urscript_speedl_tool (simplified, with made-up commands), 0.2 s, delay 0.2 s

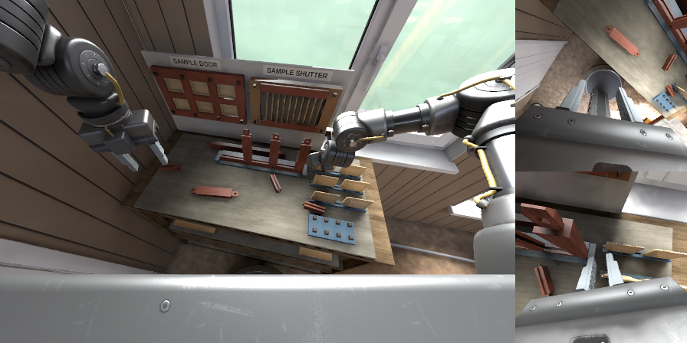R 249 548 452, 8 82 57, 98 -18 12, 20. L -260 319 256, 0 100 0, 96 0 29, 56. Base. Head 0 54. Camera 708, 0 81 58, 100 0 0

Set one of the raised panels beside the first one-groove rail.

right: speedl(in_tool([-0.025, 0.095, 0.006, 0.25, -0.27, -0.63]), a=5)
right: rq_move(210)
left: speedl(in_tool([0.000, 0.000, 0.000, 0.00, 0.00, 0.00]), a=5)
left: rq_move(124)
set_base([0.000, 0.000, 0.00])
set_head([0.00, 0.00])
